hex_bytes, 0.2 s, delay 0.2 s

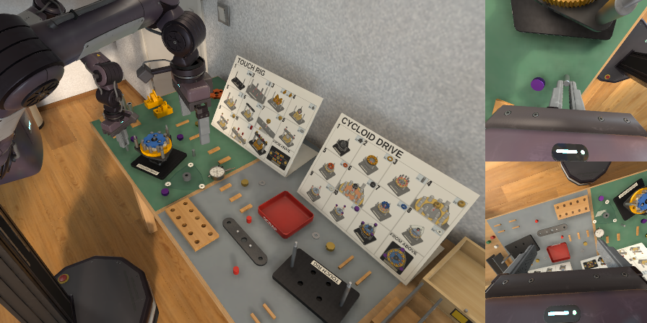R -110 469 630, 0 100 0, -45 0 89, 110. L -451 834 998, 0 100 0, -49 0 -87, 10. Base. Camera 869, 0 68 73, 100 0 0

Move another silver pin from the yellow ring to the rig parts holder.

7FF8047FF80080080000080080180A800800800C4E800800800
